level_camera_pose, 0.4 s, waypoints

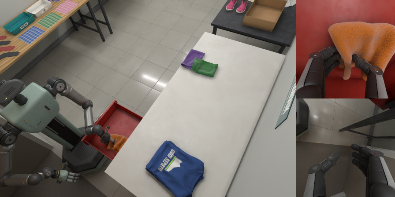R -791 1514 273, 49 87 2, 83 -47 -30, 32, tips 0 -25 145, 23 23 147, 0 24 147, -23 23 146. L -554 1584 570, 18 98 -12, 93 -21 -31, 27, tips 0 24 144, 23 -21 147, 0 -21 147, -23 -23 146. Base. Camera 2266, -12 84 53, 99 14 0
R302879318549587502583453470032t500500500i500500500m500500500r500500500 L361896392518598488593479469027t500500500i500500500m500500500r500500500 B500500500

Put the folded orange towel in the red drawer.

R302879318549587502583454470031r500501500 L363896392518598489593480469016t500495501i500507500m500507500r500506500
